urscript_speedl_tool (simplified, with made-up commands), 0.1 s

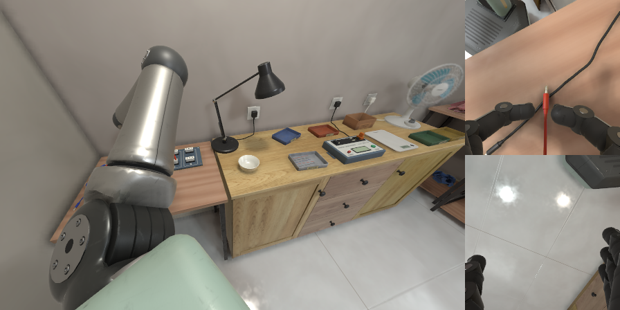R 481 558 -186, 0 100 0, -71 0 71, 126, tips 0 -75 145, 23 74 147, 0 74 147, -23 74 147. L -373 517 424, 0 90 -43, -96 13 26, 15, tips 0 18 129, 23 -100 131, 0 -15 131, -23 -102 129. Base. Head 45 38. Camera 552, 0 62 79, 100 0 0

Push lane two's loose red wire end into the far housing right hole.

right: speedl(in_tool([0.000, 0.000, 0.000, 0.00, 0.00, 0.00]), a=5)
right: rq_move(0)
right: set_thumb([0.000, 0.000, 0.000])
right: set_index([0.000, 0.000, 0.000])
right: set_middle([0.000, 0.000, 0.000])
right: set_ring([0.000, 0.000, 0.000])
left: speedl(in_tool([-0.030, 0.012, 0.081, -0.04, 0.08, 0.00]), a=5)
left: rq_move(224)
left: set_thumb([0.000, 0.000, 0.000])
left: set_index([0.000, 0.000, 0.000])
left: set_middle([0.000, 0.000, 0.000])
left: set_ring([0.000, 0.000, 0.000])
set_base([0.000, 0.000, 0.00])
set_head([0.00, 0.00])
